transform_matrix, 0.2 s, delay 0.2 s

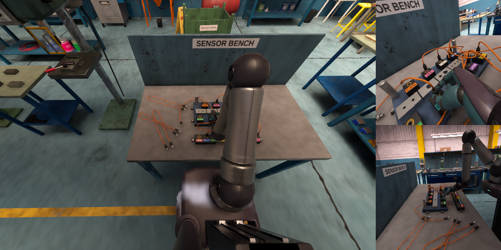R 523 -19 86, 67 38 -64, 51 -86 3, 1, tips 16 36 124, 16 59 125, 6 45 63, -10 43 56, -22 41 51. Base. Head 0 57. Camera 13 154 763, 54 0 -84, 0 -100 0
matrix: 0.538 0.510 0.671 0.523 0.344 -0.860 0.378 -0.019 0.770 0.028 -0.638 0.086; gripper: 0.001; thumb: 0.016 0.036 0.124; index: 0.016 0.059 0.125; middle: 0.006 0.045 0.063; ring: -0.010 0.043 0.056; little: -0.022 0.041 0.051
base: 0.000 0.000 0.000
head: 0.000 1.000

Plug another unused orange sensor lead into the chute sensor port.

matrix: 0.500 0.507 0.703 0.522 0.405 -0.854 0.328 -0.018 0.766 0.121 -0.631 0.082; gripper: 0.000; thumb: 0.018 0.060 0.114; index: 0.020 0.035 0.115
